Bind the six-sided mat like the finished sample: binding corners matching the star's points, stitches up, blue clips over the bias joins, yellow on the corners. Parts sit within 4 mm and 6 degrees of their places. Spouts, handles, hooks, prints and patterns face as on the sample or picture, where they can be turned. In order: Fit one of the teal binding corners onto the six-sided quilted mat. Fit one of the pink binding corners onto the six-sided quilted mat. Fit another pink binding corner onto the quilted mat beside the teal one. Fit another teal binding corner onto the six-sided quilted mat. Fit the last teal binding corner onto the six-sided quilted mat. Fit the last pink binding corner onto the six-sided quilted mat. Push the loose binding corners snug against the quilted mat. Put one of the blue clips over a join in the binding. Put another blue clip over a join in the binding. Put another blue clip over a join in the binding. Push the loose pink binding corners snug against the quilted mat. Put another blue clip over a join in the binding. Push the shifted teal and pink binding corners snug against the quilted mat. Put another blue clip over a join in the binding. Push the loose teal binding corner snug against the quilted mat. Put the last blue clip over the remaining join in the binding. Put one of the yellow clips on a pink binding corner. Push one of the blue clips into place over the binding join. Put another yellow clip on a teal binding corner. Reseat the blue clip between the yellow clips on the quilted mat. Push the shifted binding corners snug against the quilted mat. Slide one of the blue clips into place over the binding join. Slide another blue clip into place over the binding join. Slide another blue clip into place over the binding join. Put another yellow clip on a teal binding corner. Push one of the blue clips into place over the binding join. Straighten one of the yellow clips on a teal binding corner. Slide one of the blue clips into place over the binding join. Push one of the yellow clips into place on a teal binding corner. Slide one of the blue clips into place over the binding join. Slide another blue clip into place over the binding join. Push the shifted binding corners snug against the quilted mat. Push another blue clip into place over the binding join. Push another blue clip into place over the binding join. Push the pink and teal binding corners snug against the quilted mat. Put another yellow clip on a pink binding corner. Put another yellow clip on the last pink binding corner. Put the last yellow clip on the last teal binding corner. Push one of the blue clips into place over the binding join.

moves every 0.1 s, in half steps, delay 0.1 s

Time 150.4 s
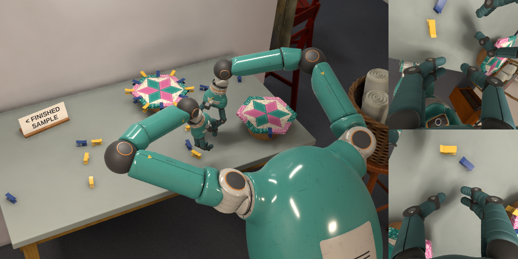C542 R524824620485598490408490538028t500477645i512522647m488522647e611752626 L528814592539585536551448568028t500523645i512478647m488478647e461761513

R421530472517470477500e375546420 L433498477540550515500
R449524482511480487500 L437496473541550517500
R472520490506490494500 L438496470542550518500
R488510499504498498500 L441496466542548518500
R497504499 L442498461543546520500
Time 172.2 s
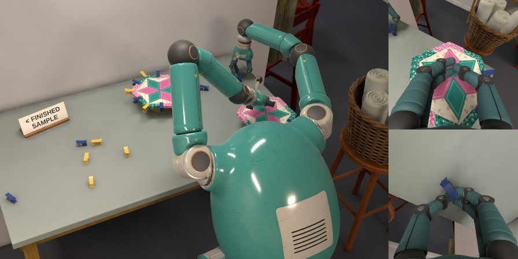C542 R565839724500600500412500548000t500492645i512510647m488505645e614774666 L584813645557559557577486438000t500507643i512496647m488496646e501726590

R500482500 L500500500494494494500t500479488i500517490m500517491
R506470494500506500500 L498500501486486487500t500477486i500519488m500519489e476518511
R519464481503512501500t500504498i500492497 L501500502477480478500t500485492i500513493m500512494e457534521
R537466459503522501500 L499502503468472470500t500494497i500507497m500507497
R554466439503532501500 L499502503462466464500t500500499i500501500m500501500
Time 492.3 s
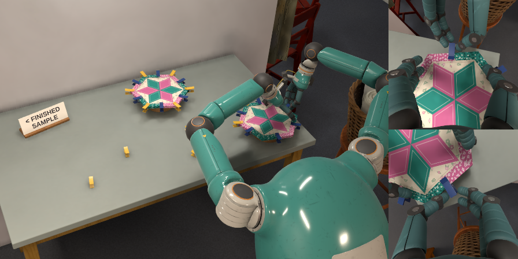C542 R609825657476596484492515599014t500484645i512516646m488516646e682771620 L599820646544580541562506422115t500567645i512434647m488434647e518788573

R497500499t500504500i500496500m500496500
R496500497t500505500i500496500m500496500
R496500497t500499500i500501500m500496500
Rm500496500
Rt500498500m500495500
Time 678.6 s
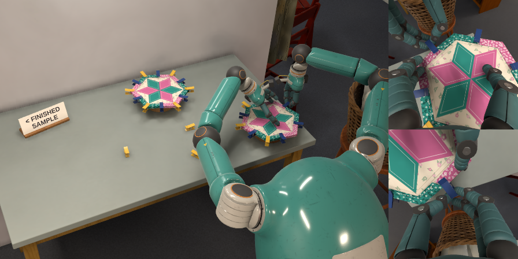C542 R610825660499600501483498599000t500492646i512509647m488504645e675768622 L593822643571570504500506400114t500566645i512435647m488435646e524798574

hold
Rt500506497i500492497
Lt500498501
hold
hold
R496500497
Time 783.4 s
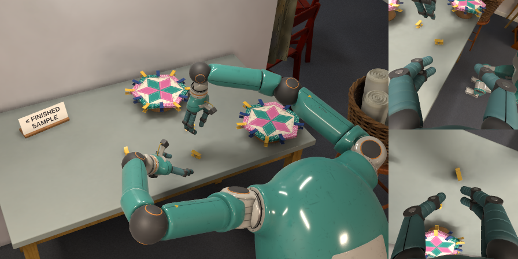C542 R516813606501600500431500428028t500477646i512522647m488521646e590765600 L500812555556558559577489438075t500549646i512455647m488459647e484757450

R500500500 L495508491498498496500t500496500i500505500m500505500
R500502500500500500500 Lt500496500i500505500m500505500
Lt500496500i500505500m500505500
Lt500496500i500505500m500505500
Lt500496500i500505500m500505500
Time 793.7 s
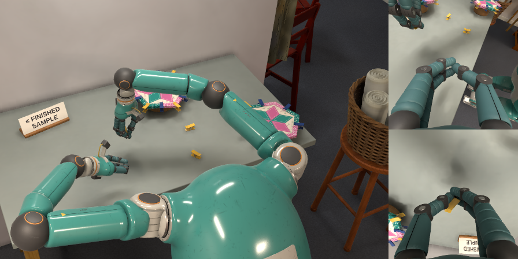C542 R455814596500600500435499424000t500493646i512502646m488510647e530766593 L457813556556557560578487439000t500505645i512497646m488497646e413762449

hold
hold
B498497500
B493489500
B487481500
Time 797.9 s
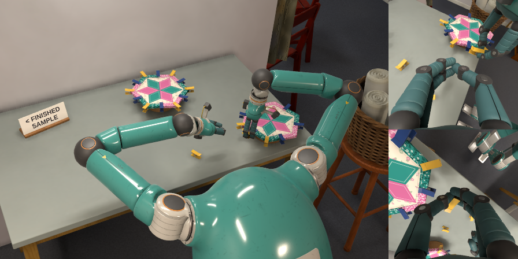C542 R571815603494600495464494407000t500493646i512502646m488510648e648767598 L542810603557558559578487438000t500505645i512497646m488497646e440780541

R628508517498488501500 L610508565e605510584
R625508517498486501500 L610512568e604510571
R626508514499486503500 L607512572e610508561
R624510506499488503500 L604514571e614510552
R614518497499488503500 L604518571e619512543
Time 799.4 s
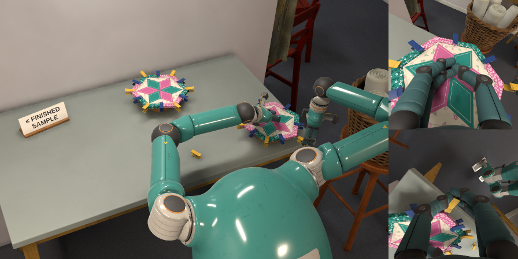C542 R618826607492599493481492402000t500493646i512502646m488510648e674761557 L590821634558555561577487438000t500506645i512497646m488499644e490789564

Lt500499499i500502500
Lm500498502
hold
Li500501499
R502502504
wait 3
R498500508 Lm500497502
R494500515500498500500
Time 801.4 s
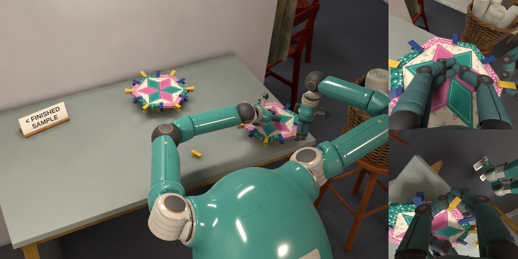C542 R612825613493599492482491402000t500495645i512503646m488513648e671762567 L590821634557555561578488438000t500507644i512498646m488499644e490789564

hold
R497500506t500504499i500497499m500491497
R499500503t500501500i500499500m500496499
R501500502t500499500i500501500m500501500
Rt500498500i500502500m500502500 Lm500497502
R499500503t500497500i500503500m500503500
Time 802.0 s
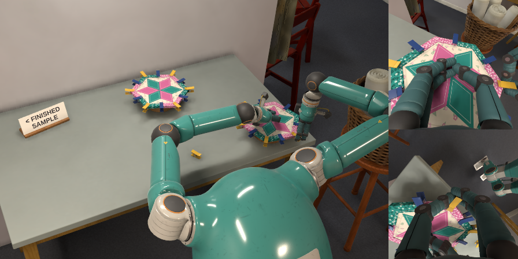C542 R612825613493599493482492402000t500494645i512504646m488514649e671762566 L590821634557555561578487438000t500507644i512498646m488499644e490789564

R501500502t500496500i500505500m500504500 Lt500500499
R505500497t500488500i500514500m500509499
R510502493t500488500i500516500m500506498
R516502487t500491500i500511500m500501498
R518500483i500504500e510502476 Lt500499500
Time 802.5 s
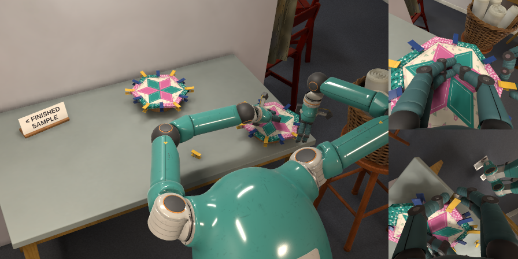C542 R614825611492599493482492402022t500481646i512518646m488522647e672761563 L590822634557555561578487438000t500507644i512498646m488499643e490789564

R518490483m500497500
R517476486m500498500
R511458492
R504448500
R501466502
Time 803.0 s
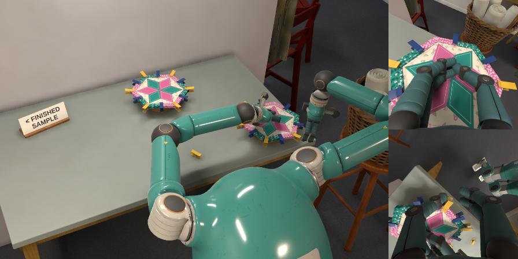C542 R617817608492599493482492402021t500480646i512519646m488519647e674761558 L590822634557555561578487438000t500507644i512498646m488499643e490789564

R501488502
Lm500496503
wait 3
R499504503
hold
hold
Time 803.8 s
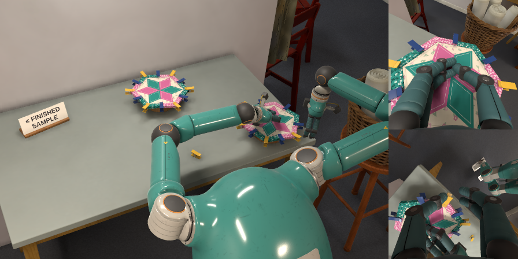C542 R617815608492599493482492402021t500480646i512519646m488519647e674761558 L590822634557555561578487438000t500507644i512498646m488499643e490789564

hold
Rt500496501i500504502m500504501
Rt500474504i500525505m500525504
Rt500445498i500548501m500555498
Rt500430485i500570487m500565490
Rt500442478i500557482m500560479
Rt500465480i500540480m500539480
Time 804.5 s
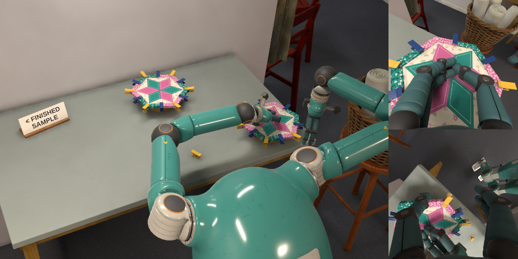C542 R617815608492599493482492402126t500423643i512573646m488573646e674761558 L590822634557555561578487438000t500507644i512498646m488499643e490789564

Ri500520486
Ri500511492
hold
Rt500497497
hold
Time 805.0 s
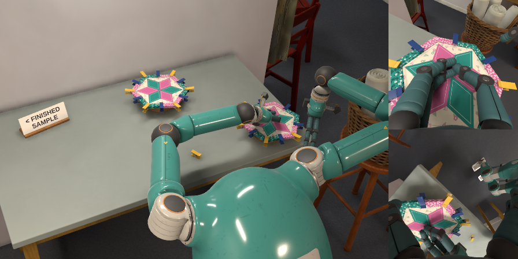C542 R617815608492599493482492402126t500399627i512602628m488602629e674761558 L590822634557555561578487438000t500507644i512498646m488499643e490789564

R499502507t500508507i500490506m500491505
R497502515499502498500t500512510i500486509m500487508
R490502533502502495500t500512510i500487508
R482502551503502494500t500507505i500495502m500496502
R475504563506504494500t500504503i500496503m500496503
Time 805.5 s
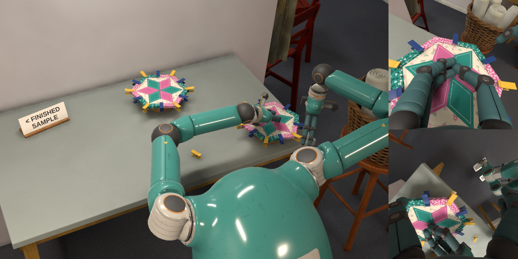C542 R615815614495600494480493402126t500410636i512589637m488590636e671762565 L590822634557555561578487438000t500507644i512498646m488499643e490789564

R474504569508504493500t500503502i500497502m500496502
R475504563506504494500t500501501i500498502m500497502
R480506552504504495500
R489510533503502496500
R497518515 Lt500500499
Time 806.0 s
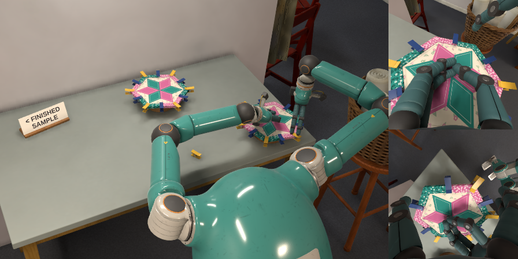C542 R609817629500600499477499403126t500412637i512587638m488587638e665764579 L590822634557555561578487438000t500507644i512498646m488499643e490789564

R500516504502500499500
R501510502
hold
R501502502 Lt500499500
hold
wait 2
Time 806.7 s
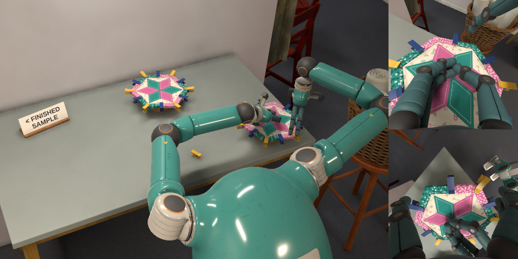C542 R609819629500600500477500403126t500412637i512587638m488587638e665764579 L590822634557555561578487438000t500508644i512498645m488499643e490789564

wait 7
R500514500
R497526499
R497530499
R498526501
R501524502
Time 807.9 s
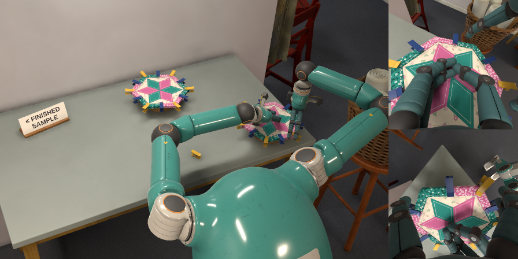C542 R609824628500600499477500403126t500412637i512587638m488587638e665765579 L590822634557555561578487438000t500508644i512498645m488499643e490789564

R501520502
R501512502
hold
R501502502
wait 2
R501500502t500506504i500495504m500496503
Rm500491507
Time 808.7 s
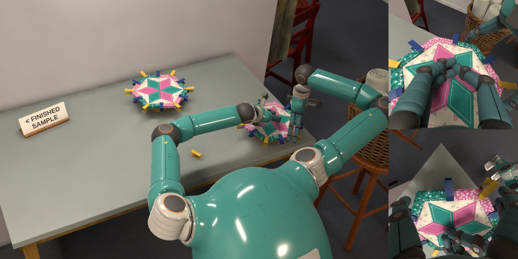C542 R609827628500600499477500403126t500412637i512587638m488587638e665765579 L590822634557555561578487438000t500508644i512498645m488499643e490789564

R500498500i500494504m500496503
Rt500505503i500493504m500494504
Rt500501500i500497501
R501500502t500503502i500496502m500495503
Rt500507503i500494502m500492503
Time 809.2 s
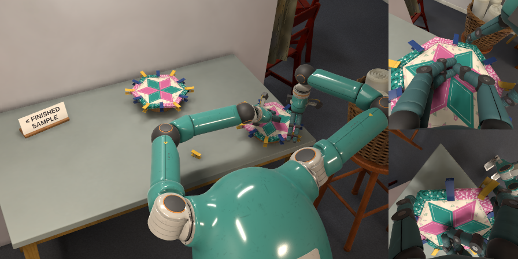C542 R609826628500600500477500403126t500418642i512580643m488580643e665765579 L590822634557555561578487438000t500508644i512498645m488499643e490789564

R501500502t500509504i500492503m500490503
hold
Rt500500501i500503500m500501500
Ri500505499
hold
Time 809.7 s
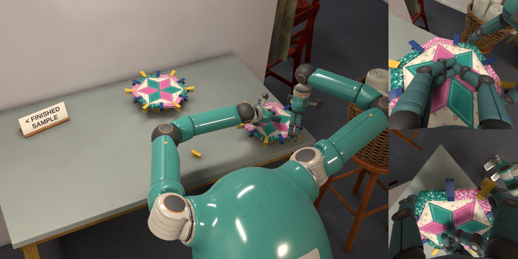C542 R609826628500600500477500403126t500421643i512574646m488577645e665765579 L590822634557555561578487438000t500508644i512498645m488499643e490789564

hold
Rt500501500m500499500
hold
Rt500502500
hold
hold
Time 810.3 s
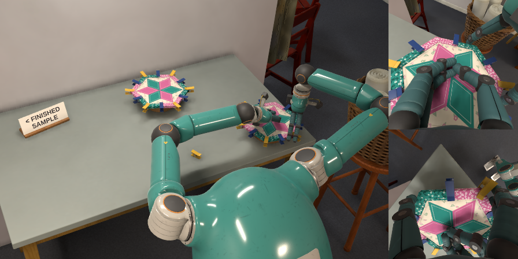C542 R609826628500600500477500403126t500421643i512578645m488578644e665765579 L590822634557555561578487438000t500508644i512498645m488499643e490789564

Rt500493495i500508495m500508495
Rt500490493i500509494m500511493
Rt500490493m500509494
Rt500495497m500504497
Rt500499500
Rt500501501
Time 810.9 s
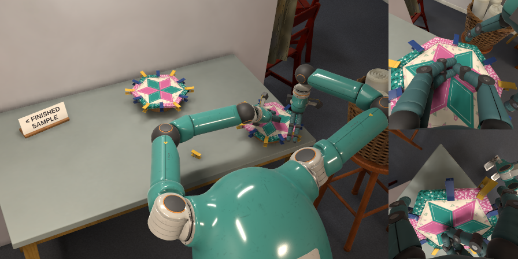C542 R609826628500600499477500403126t500411636i512587639m488587638e665765579 L590822634557555561578487438000t500508644i512498645m488499643e490789564

R501502502
hold
R501496502
R501486502
R503472501
R507460501
R515454499
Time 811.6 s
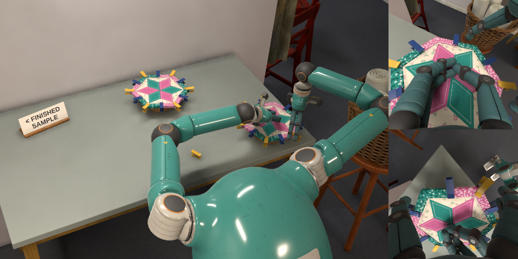C542 R609821628500600500477500403126t500412637i512587639m488587638e665764578 L590822634557555561578487438000t500508644i512498645m488499643e490789564

R527456495
R525470496
R513490500
R504500503
hold
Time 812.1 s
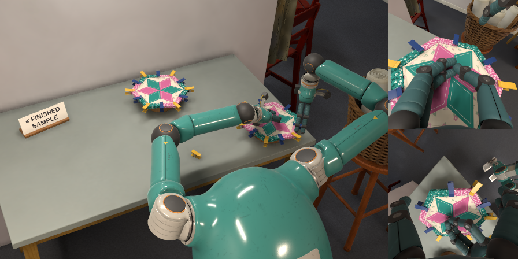C542 R614813627500600500477500403126t500412637i512587639m488587638e667763575 L590822634557555561578487438000t500508644i512498645m488499643e490789564

R501502502
hold
Rt500501501i500499500m500498501
Rt500505504i500495503m500495504
Rt500509506i500491505m500491506
Rt500511507i500489507m500489507
Rt500509506i500491506m500490506
Rt500506503
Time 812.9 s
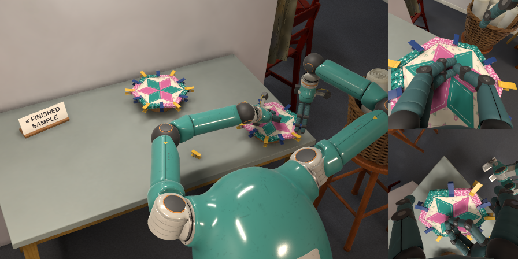C542 R614813627500600500477500403126t500421643i512579644m488579644e667763575 L590822634557555561578487438000t500508644i512498645m488500643e490789564

hold
hold
Rt500502500i500497500m500498500 L500504496
Rt500510500i500489500m500490500 L496478493
Rt500512500i500488500m500488500 L478466480t500499500e471470497
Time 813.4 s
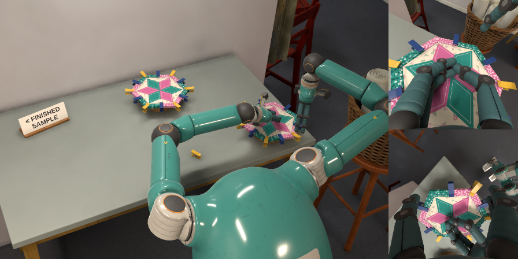C542 R614814627500600499477499403126t500426646i512573647m488573647e667763575 L590821634557557560578487438000t500508644i512498645m488498645e490788564

R497498499t500511500i500489500m500489500 L456462465e444472494
R486498496500502500500t500508499i500490499m500490499 L427472449m500501500e414480485
R474500494500506500500t500506500i500490500m500489500 L407474437498500501500t500499500m500501500e395486475
R448502487500514500500t500506500i500489500m500489500 L397478431e387488463
R423504480500520500500t500506500i500489500m500488500 L393486428m500501500e386490453
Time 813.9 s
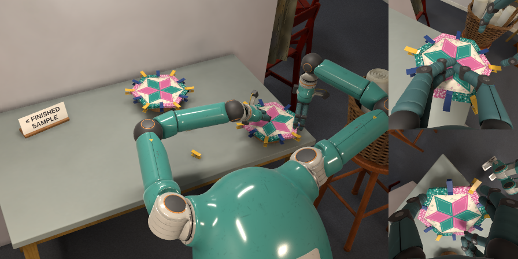C542 R610813626500600499474499404096t500441646i512555647m488555647e665764578 L573812622556557560578487439000t500507644i512498645m488496646e467782559

R400506475500526500500t500507500i500489500m500489500 L390486428e384488440
R386508471500530500500t500508500i500489500m500489500 L388490428t500499500e389486430
R381510469500530500500t500508500i500488500m500488500e430512577 L390490432
R378510468500532500500t500508500i500488500m500488500e417510577 L387492434496502502500t500498500m500501499
R376508469500532500500t500509500i500488500m500488500e406510574 L383494436m500502499
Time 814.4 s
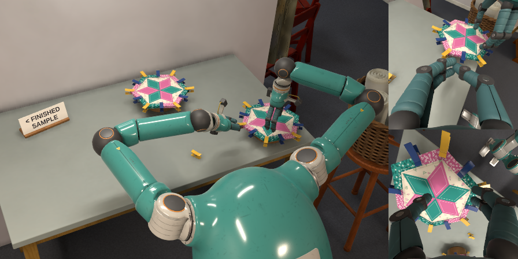C542 R581815619500600500451500413070t500452646i512539647m488538647e649768597 L544809603556557560578488439000t500507644i512498646m488496646e438778540

R379510470500532500500t500509500i500488500m500488500e400514568 L382496437497500499500
R379510470500532500500t500509500i500488500m500489500e393506558 L384496440
R381510469500532500500t500512500i500494500m500494500 L383498443
R379514470501532502500t500512500i500495500m500495500 L381500444
R381522469501532502500t500512500 L384502445498500501500
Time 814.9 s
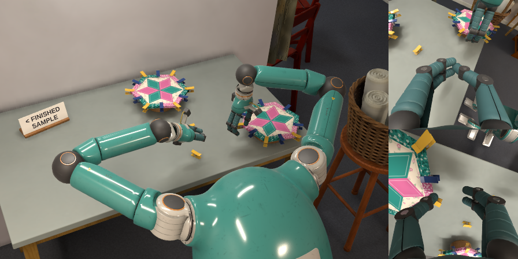C542 R552817611501600499430500429044t500464646i512524647m488524647e626769610 L516808589556558559578487439000t500506645i512497646m488497646e421775512

R385534472500530500500t500503499i500495499m500496499 L387504438
R390544473500528500500t500510497i500490497m500490497 L391506429
R403542475501526502500t500502499i500499499m500499499e404516504 L401508417
R422536478501522502500t500509498i500495499m500495499e424508498 L415510410
R448528485501514502500t500500501i500505501m500505501 L429512411
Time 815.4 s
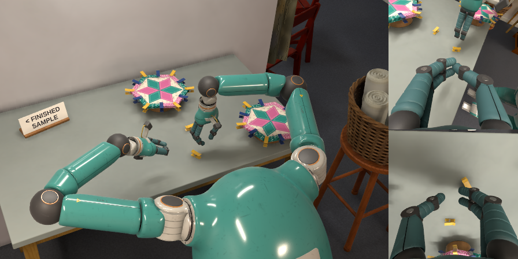C542 R520827603501600500412500452024t500477644i512518645m488517645e592774615 L484810568556559559578487439000t500506645i512497646m488497646e421766463

R473520492501506502500i500504501m500504501 L446514422
R488508499t500498502 L465512444
L481510465
L491506484
hold
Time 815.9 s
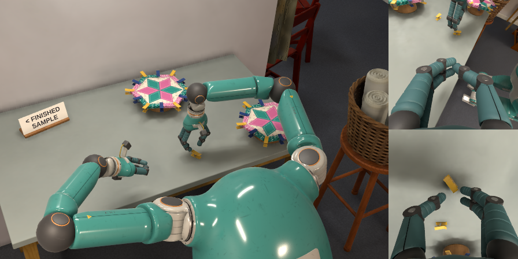C542 R514831602500600500410500456027t500477646i512521646m488521646e588775614 L473813553556559558578487439000t500506645i512497646m488497646e429760447

hold
hold
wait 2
R501500497
hold
hold
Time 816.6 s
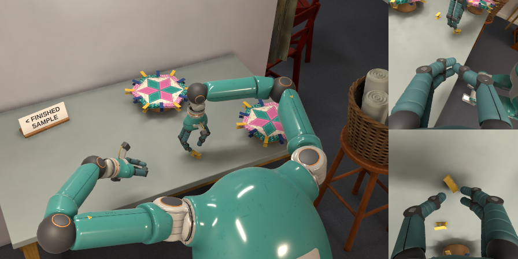C542 R514831601500600500410500456027t500477646i512522646m488521646e588775614 L473813553556559558578487438000t500506645i512497646m488497646e429760447

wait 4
R496508502
R496518502
R496532502
R498538501
R500532500
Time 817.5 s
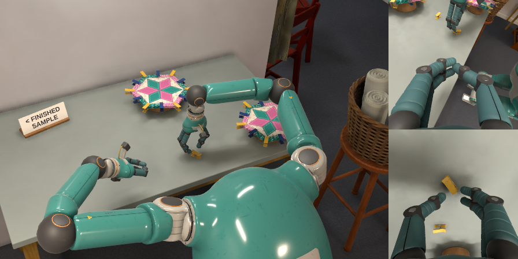C542 R514834602500600500410500456027t500477646i512522646m488521646e588777615 L473813553556559558578487438000t500506645i512497646m488497646e429760447

R500520500
R500510500
hold
hold
hold
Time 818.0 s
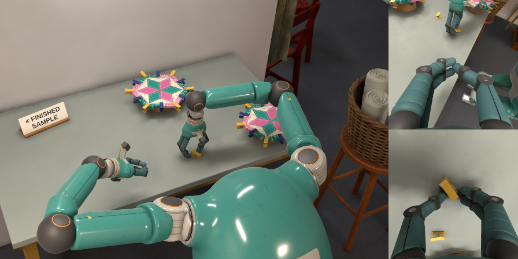C542 R514839602500600500410500456027t500477646i512522646m488521646e588780615 L473813553556559558578487438000t500506645i512497646m488497646e429760447

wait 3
Rt500505499i500496500m500496500
R502502499500498500500t500505500
Rt500505500i500496500
Rt500504500i500496500m500496500
Rt500505500i500496500m500496500
Rt500505500i500496500m500496500
Rt500505500i500496500m500496500
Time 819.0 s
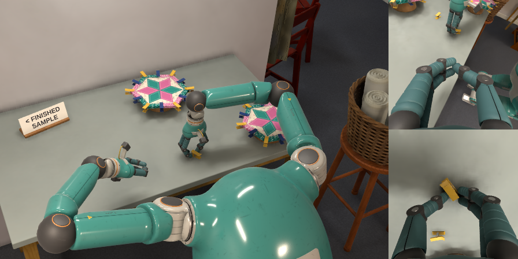C542 R514839602500600500411500455015t500484645i512516646m488516646e588780615 L473813553556559558578487438000t500506645i512497646m488497646e429760447

Rt500505500i500496500m500496500
Rt500505500i500496500m500496500
Rt500505500i500496500m500496500
Rt500505500i500496500m500496500
Rt500505500i500495500m500496500
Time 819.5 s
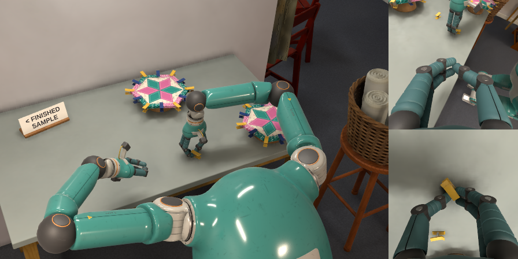C542 R514839602500600500411500455005t500489646i512511646m488511646e588780615 L473813553556559558578487438000t500506645i512497646m488497646e429760447

Rt500501500i500499500m500496500
Ri500500499m500496500
Rt500504498i500497498m500499499
Rt500507497i500494498m500498499
hold
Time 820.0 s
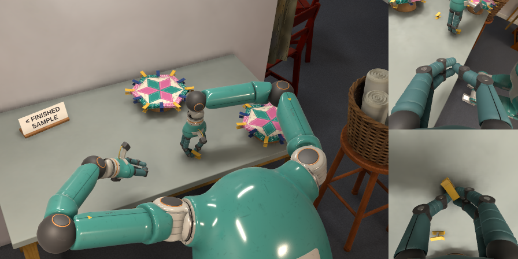C542 R514839602500600500411500455000t500491646i512510647m488506646e588780615 L473813553556559558578487438000t500506645i512497646m488497646e429760447

hold
hold
hold
hold
hold
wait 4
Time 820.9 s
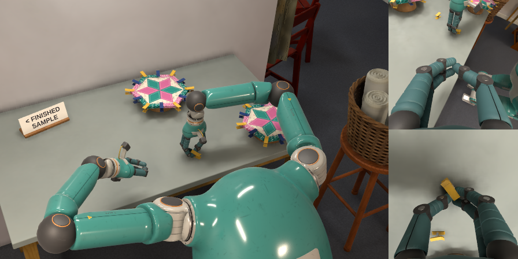C542 R514839601500600500411500455000t500493645i512510647m488505645e588780615 L473813553556559558578487438000t500506645i512497646m488497646e429760447

hold
hold
hold
hold
hold
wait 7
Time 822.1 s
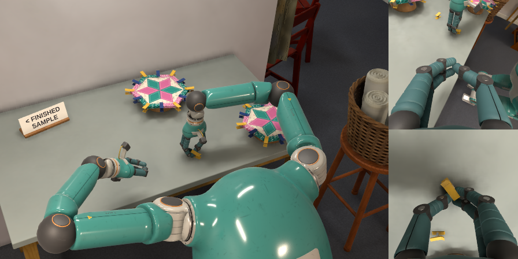C542 R514839601500600500411500455000t500493645i512510647m488505645e588780615 L473813553556559558578487438000t500506645i512497646m488497646e429760447

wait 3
R500490500 L506496511
R501476502 L513492525
R511468512500506500500t500504499i500492497 L528490548
R524468523500512500500 L546488568
R547466541500520500500 L566486585
